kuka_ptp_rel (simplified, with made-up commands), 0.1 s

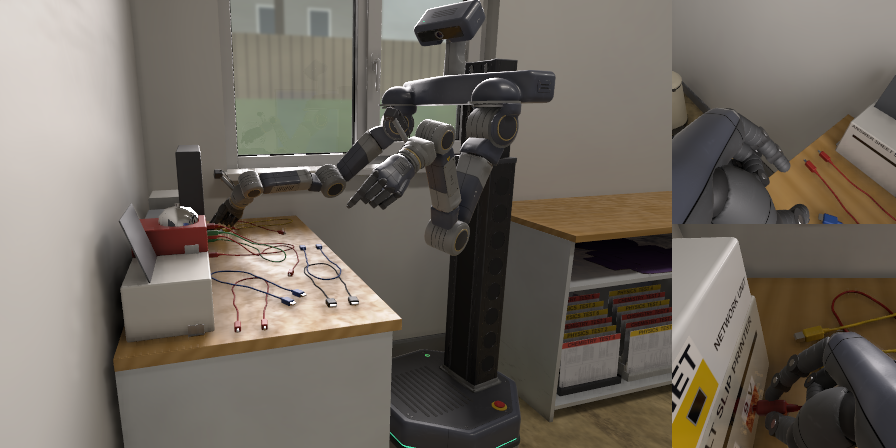R joints 29 52 -47 49 -12 -78 136, 665 -444 801, 60 -19 -78, -37 -93 -6, 0, tips 16 38 124, 25 58 126, 7 45 63, -10 43 56, -22 42 51. L joints -3 27 21 122 3 -91 47, 525 266 996, 57 -46 -68, -64 -77 -1, 19, tips 15 -23 124, 15 -71 125, 6 -43 74, -10 -40 66, -22 -39 59. Torso joints 521. Base. Camera 1008 1091 1175, -46 -86 -23, -88 47 0

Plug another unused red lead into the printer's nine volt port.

R: PTP_REL {A1 -0.11, A2 -0.08, A3 0.00, A4 0.02, A5 -0.06, A6 -0.05, A7 0.14}
R: SET_thumb({thumb_x 0.8, thumb_y 5.7, thumb_z -4.6})
R: SET_index({index_x 1.9, index_y -7.1, index_z -6.8})
L: PTP_REL {A1 -0.02, A2 -0.01, A3 -0.01, A4 0.09, A5 -0.02, A6 -0.05, A7 0.02}
L: GRIP(19.2)
